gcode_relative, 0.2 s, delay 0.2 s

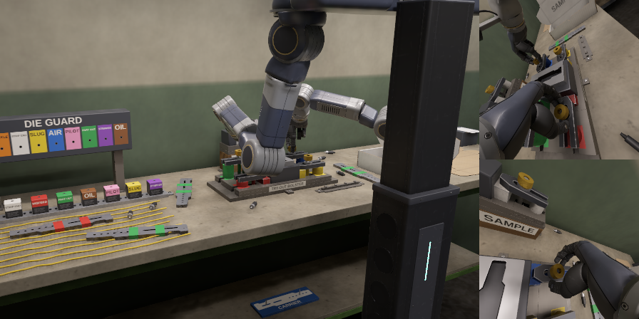R 558 -116 115, -1 0 -100, 90 -45 0, 38, tips 15 21 124, 24 73 125, 6 73 126, -10 41 63, -22 40 57. L 456 108 95, -1 0 -100, -33 94 0, 37, tips 15 -21 124, 23 -73 125, 6 -73 126, -10 -41 63, -22 -40 56. Base. Camera -778 804 518, 85 -45 -27, -46 -89 1

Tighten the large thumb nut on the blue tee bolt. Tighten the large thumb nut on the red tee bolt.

T1 G91 G1 X-0.5 Y-0.7 Z-0.5 A-0.4 B-0.4 C20.4 S37.9
T1 M100 (ring) 0.0 -0.2 1.6
T1 M100 (little) 0.8 -0.5 1.5
T2 G91 G1 X0.2 Y-0.3 Z-0.4 A-0.2 B0.1 C21.6 S37.6
T2 M100 (ring) 0.1 0.4 1.5
